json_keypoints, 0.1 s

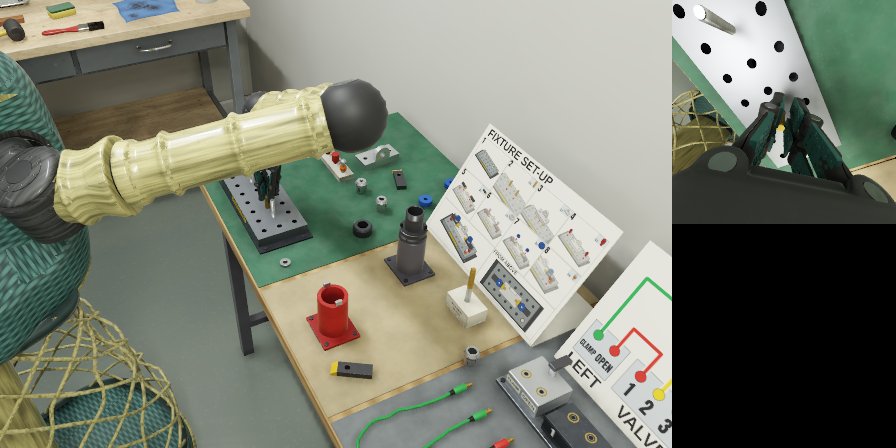R 602 -167 924, -1 0 -100, 38 -92 0, 11. Camera -216 -1115 1894, 57 50 -66, 66 -75 0
{"arm": {"points": [602.9, -167.0, 1044.4, 596.0, -152.8, 924.4, 607.8, -181.2, 924.3]}}

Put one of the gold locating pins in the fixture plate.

{"arm": {"points": [602.6, -167.6, 1042.5, 597.9, -158.1, 922.5, 605.8, -177.0, 922.5]}}
